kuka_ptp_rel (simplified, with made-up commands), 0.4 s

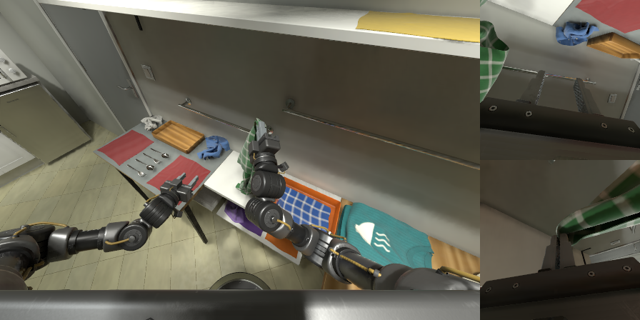R joints 25 3 -60 121 68 -27 -95, 570 -69 476, 98 3 21, 19 37 -91, 3. L joints 33 49 -88 120 47 -42 38, 530 219 235, 91 -24 -34, 26 97 0, 50. Torso joints 915. Base. Head 0 49. Camera 128 0 808, 66 0 -75, 0 -100 0

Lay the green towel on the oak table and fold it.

R: PTP_REL {A1 2.79, A2 -1.81, A3 0.81, A4 2.86, A5 0.40, A6 -3.53, A7 -18.34}
R: GRIP(5.2)
